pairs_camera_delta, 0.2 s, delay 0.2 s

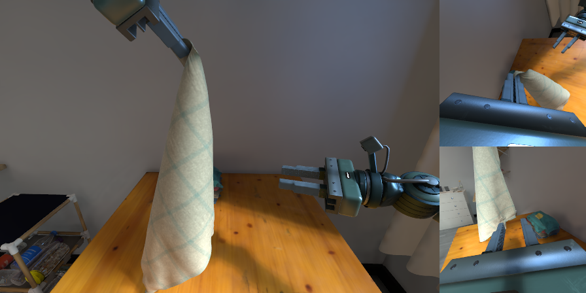R 143 66 392, -91 -8 41, 38 -53 76, 34. L -64 -163 297, 43 29 86, 15 91 -38, 2. Base. Head 0 22. Camera 1245, 0 -93 -38

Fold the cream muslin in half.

R: position x=-1 y=+2 z=+1 | L: position x=+0 y=+0 z=+0 grip=+1 | base forward=+0 left=+0 turn_left=+0.0
